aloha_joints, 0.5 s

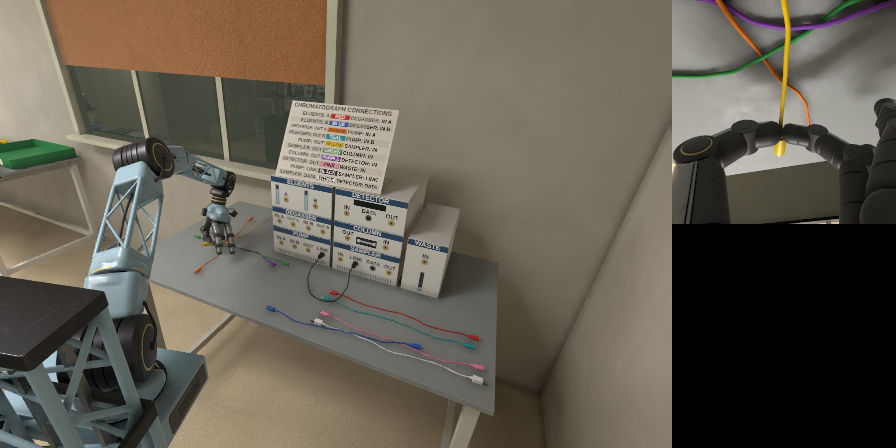R joints -24 54 -24 69 28 83 117, 779 194 47, -37 11 -92, -49 -86 9, 0, tips 0 -15 158, 30 106 171, 0 7 159, -30 106 170. Torso joints 395. Base. Camera -340 -492 774, 88 13 -45, 16 -99 4
[-0.419, 0.950, -0.417, 1.209, 0.492, 1.441, 2.044, 0.00, 0.000, -0.015, 0.158, 0.030, 0.106, 0.171, 0.000, 0.007, 0.159, -0.030, 0.106, 0.170, 0.395, 0.000, 0.000, 0.000]

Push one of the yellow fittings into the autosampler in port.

[-0.419, 0.943, -0.418, 1.209, 0.489, 1.452, 2.045, 0.00, 0.000, -0.011, 0.156, 0.030, 0.111, 0.168, 0.000, 0.003, 0.158, -0.030, 0.111, 0.168, 0.395, 0.000, 0.000, 0.000]
